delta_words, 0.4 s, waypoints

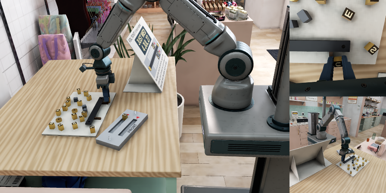R -207 595 1058, 0 100 0, 3 0 100, 17. Base. Camera 629, -3 49 87, 100 6 0

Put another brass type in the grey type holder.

R up 9 close 7 B500500500
